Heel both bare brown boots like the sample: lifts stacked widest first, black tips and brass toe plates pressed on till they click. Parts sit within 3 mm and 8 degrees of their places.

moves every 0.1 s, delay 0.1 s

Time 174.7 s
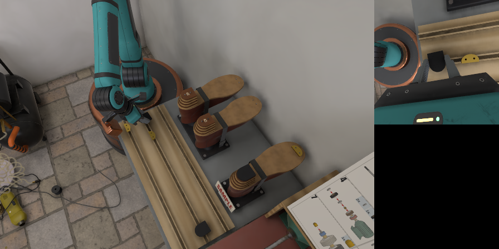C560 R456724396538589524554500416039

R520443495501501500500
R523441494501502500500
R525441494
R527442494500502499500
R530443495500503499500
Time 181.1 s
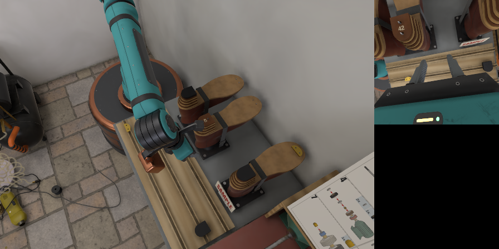C560 R505688340539589522549500413050

R510534442
R510533442499499500500
R510533442
R509532442
R509533442
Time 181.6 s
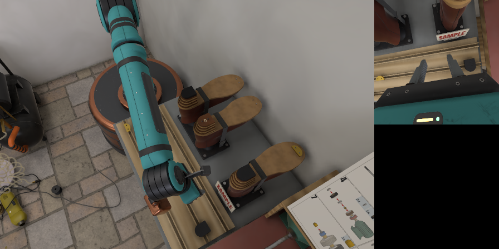C560 R509703314539589523551500414050

R509534444500500499500
R508534448
R507530459
R504523473499500500500
R503514487
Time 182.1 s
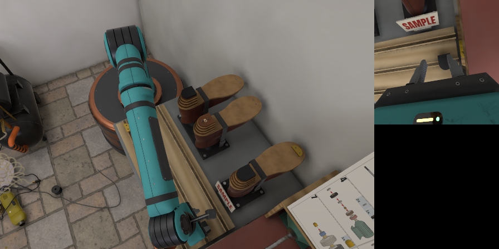C560 R513719290539589524551500414050

R501506496
hold
hold
hold
R501505501
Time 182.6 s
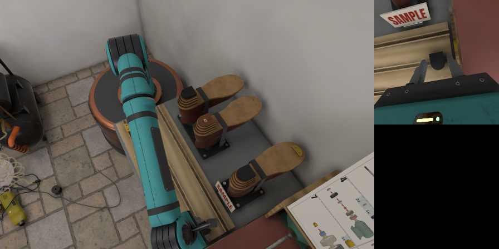C560 R513723287539589523551500414050

R502511501500499500500
R502514501
R501511501
R500506501
hold
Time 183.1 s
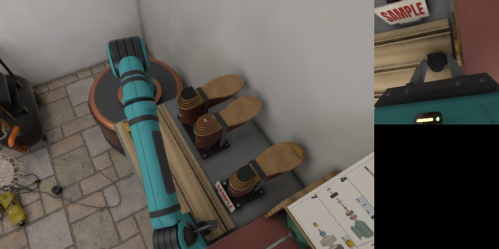C560 R514728287539589524552500414050

hold
R501498502500500500478
hold
hold
R500498501
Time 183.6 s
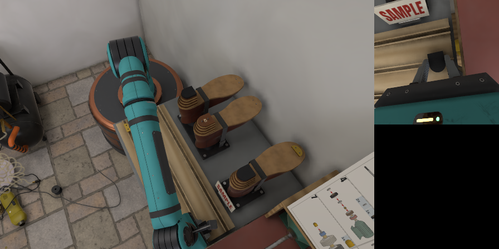C560 R514728287539589524552500414039

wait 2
R500493502500500500508
R500486505
R500475514
R501466524
R501460535
R502457543500501500500
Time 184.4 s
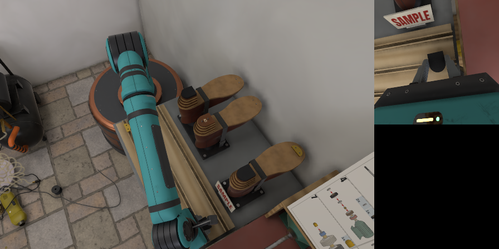C560 R514721290539589524552500414039

R501458548
R501458551500501500500
R502459551500501500500
R502459551500501500500
R502458550500502500500
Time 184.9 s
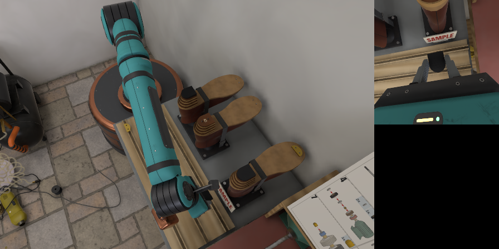C560 R515704310540589523550500414040

R502458550
R502456549
R503457549500501500500
R503460551
R502465554501501500500
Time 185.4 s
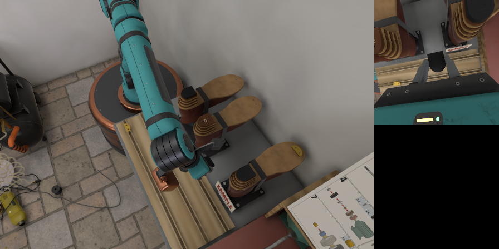C560 R515686331540589521548499412040

R502471558501501500500
R503478560
R502486558
R502494551
R501502536500500500500
